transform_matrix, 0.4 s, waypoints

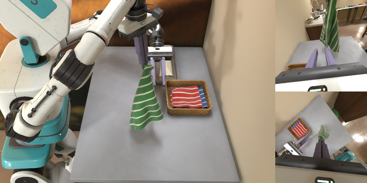R 457 -74 371, 13 -6 -99, -81 -58 -7, 3. L 536 8 184, -6 -88 -46, -100 7 1, 30. Base. Camera 357 -829 938, 8 72 -68, 99 -10 0
right matrix: 0.573 -0.810 0.128 0.457 -0.811 -0.583 -0.058 -0.074 0.121 -0.070 -0.990 0.371; gripper: 0.003
left matrix: -0.026 -0.998 -0.062 0.536 -0.463 0.067 -0.884 0.008 0.886 0.005 -0.464 0.184; gripper: 0.030
base: 0.000 0.000 0.000

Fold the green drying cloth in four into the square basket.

right matrix: 0.572 -0.810 0.128 0.457 -0.811 -0.582 -0.057 -0.074 0.120 -0.071 -0.990 0.371; gripper: 0.002
left matrix: -0.044 -0.995 -0.093 0.540 -0.458 0.103 -0.883 -0.016 0.888 0.003 -0.460 0.181
